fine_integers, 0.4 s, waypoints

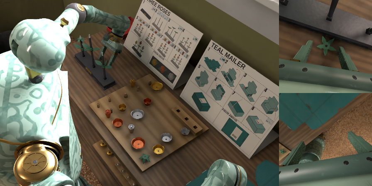R 521 -355 226, 0 0 -100, 0 -100 0, 110. L 294 591 16, -49 -30 -82, -53 85 0, 66. Base. Camera 262 -691 1127, 11 67 -73, 99 -17 -1
52117,-35529,22569,31415,-4,-13,11000,29401,59064,1609,6973,-24499,2212,6563,0,0,0

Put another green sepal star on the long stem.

52117,-35535,22546,31411,1,-11,11000,29401,59041,1623,6973,-24506,2208,3863,0,47,-6
